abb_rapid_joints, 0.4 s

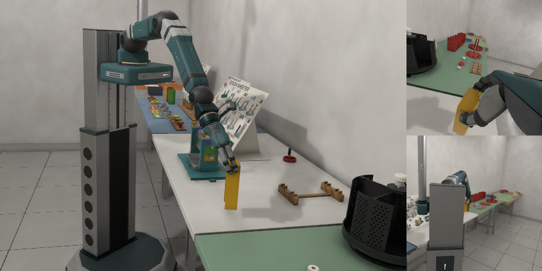R joints 24 71 63 2 39, 772 -288 1008, 36 25 -90, 58 -82 0, 53, tips 15 13 124, 22 80 126, 4 81 125. Torso joints 849. Base. Camera 1311 -1234 1389, -55 79 -26, 81 58 6
MoveAbsJ [24.5,71.1,62.7,1.7,39.3], vmax, fine, tool0;
g_MoveTo 52.9;
Set_thumb [15.4,12.7,124.4];
Set_index [21.5,80.4,125.6];
Set_middle [3.9,80.7,125.4];
Set_torso [848.7];
Set_base [0.0,0.0,0.0];

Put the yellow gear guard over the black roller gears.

MoveAbsJ [29.9,59.7,80.4,-4.4,39.4], vmax, fine, tool0;
g_MoveTo 38.0;
Set_thumb [16.3,29.0,122.5];
Set_index [21.2,69.6,124.6];
Set_middle [4.0,74.1,124.4];
